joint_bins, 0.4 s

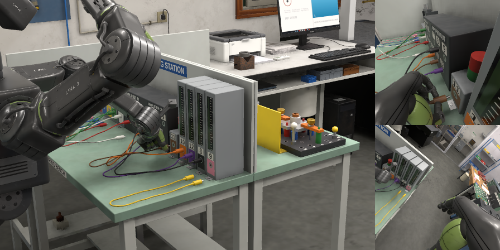R joints 142 49 -78 120 111 -105 75, 302 -167 440, 0 0 -100, 100 0 0, 96, tips 15 -12 123, 21 106 124, 4 106 125, -13 107 122, -28 104 102. L joints 89 23 -117 82 -128 89 -10, 604 226 35, 51 3 -86, 2 -100 -2, 1, tips 18 -35 106, 18 -58 108, 7 -44 63, -10 -42 57, -22 -41 51. Torso joints 379. Base. Camera -258 -1347 710, 50 81 -31, 85 -53 -3

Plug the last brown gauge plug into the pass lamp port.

128 128 128 128 128 128 128 255 128 128 128 128 128 128 128 128 128 128 128 128 128 128 128 127 124 130 114 130 123 122 1 128 128 128 128 128 128 128 128 128 128 128 128 128 128 128 128 128 128 128
